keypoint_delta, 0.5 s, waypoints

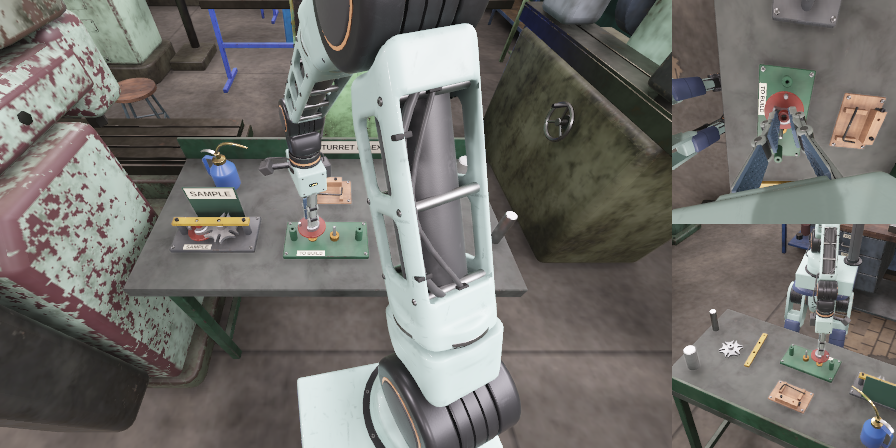R -64 568 478, -1 100 0, -37 0 93, 18. Base. Camera 678, 0 78 62, 100 0 0

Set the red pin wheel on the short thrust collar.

R500511499496501510503501492
